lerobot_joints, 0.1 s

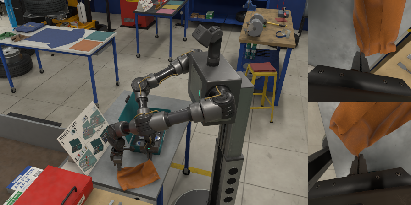R joints 73 -7 -117 83 -63 -14 -75, 400 24 900, 0 1 -100, 97 -23 0, 2. L joints 75 -4 -121 45 -58 8 -39, 588 74 901, 0 0 -100, 9 100 0, 2. Torso joints 932. Base. Camera 530 1337 2168, -10 -83 -54, -99 13 -2
{"right_j1.pos": 72.5, "right_j2.pos": -7.5, "right_j3.pos": -117.3, "right_j4.pos": 83.3, "right_j5.pos": -63.0, "right_j6.pos": -14.5, "right_j7.pos": -75.3, "right_grip.pos": 2, "left_j1.pos": 74.7, "left_j2.pos": -4.4, "left_j3.pos": -120.9, "left_j4.pos": 45.5, "left_j5.pos": -57.8, "left_j6.pos": 8.3, "left_j7.pos": -38.8, "left_grip.pos": 2, "t1.pos": 932.4, "forward.pos": 0.0, "left.pos": 0.0, "turn_left.pos": 0.0}

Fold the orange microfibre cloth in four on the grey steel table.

{"right_j1.pos": 74.0, "right_j2.pos": -7.6, "right_j3.pos": -114.3, "right_j4.pos": 85.9, "right_j5.pos": -66.5, "right_j6.pos": -14.4, "right_j7.pos": -66.6, "right_grip.pos": 3, "left_j1.pos": 77.4, "left_j2.pos": -0.1, "left_j3.pos": -117.3, "left_j4.pos": 53.1, "left_j5.pos": -60.6, "left_j6.pos": 5.5, "left_j7.pos": -33.4, "left_grip.pos": 2, "t1.pos": 932.5, "forward.pos": 0.0, "left.pos": 0.0, "turn_left.pos": 0.0}
